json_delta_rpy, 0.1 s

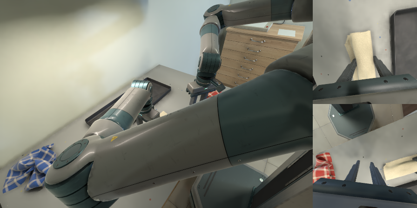R 390 -2 842, 8 0 -100, 50 86 4, 40. L 517 230 794, 1 0 -100, 100 -2 1, 66. Base. Camera 194 531 1378, 48 -56 -67, -79 -61 -5

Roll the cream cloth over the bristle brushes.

{"left": {"rotation": {"roll": -0.1, "pitch": -0.1, "yaw": -0.2}, "grip": 0.50}}
